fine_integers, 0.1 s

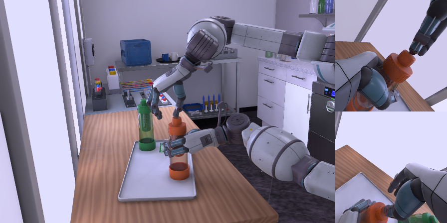R 741 -332 252, -4 -18 -98, 94 -35 3, 36, tips 21 30 153, 30 86 155, 5 86 155. L 722 -358 122, 44 -84 -32, -87 -48 6, 23, tips 27 -37 150, 30 -80 152, 6 -81 153. Camera 1197 619 576, -41 -86 -29, -89 45 -5
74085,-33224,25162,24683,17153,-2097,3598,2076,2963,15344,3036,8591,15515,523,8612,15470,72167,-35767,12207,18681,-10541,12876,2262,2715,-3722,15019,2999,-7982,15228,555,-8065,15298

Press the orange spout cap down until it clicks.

74067,-33295,24090,24674,17144,-2106,3609,2136,3020,15346,3038,8581,15517,525,8675,15469,72149,-35726,12294,18700,-10551,12862,813,3116,-6223,14222,2967,-6239,14773,583,-7539,15024
